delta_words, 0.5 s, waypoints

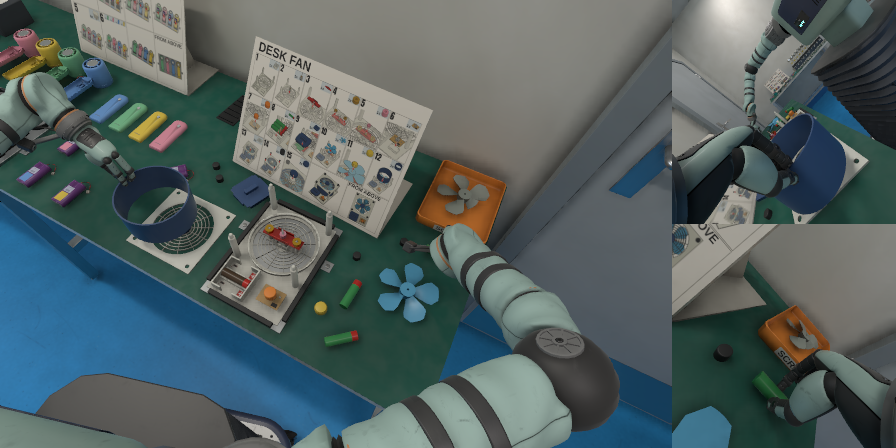R 263 719 398, 0 100 0, 46 0 89, 3, tips 14 30 103, 14 54 105, 5 37 53. L -411 626 504, 25 96 -13, -85 28 45, 0, tips 13 -33 104, 18 -42 105, 3 -43 105. Base. Camera 738, 4 84 55, 100 -4 0

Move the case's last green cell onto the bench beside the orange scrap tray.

R down 3 tipaway 0 open 5t500497500i500504500m500500501 L right 0 tipaway 0t506464477i496533474m501519486 B500500500
